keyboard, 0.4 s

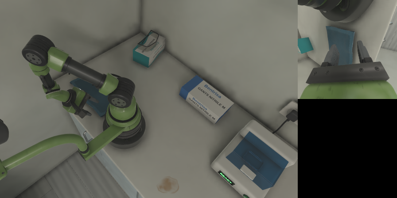R -200 745 448, 58 80 16, -45 49 -75, 51. Camera 809, 5 83 55, 100 -6 0

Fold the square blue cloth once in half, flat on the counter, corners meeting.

> a8 w62 k17 q19 j5 z28
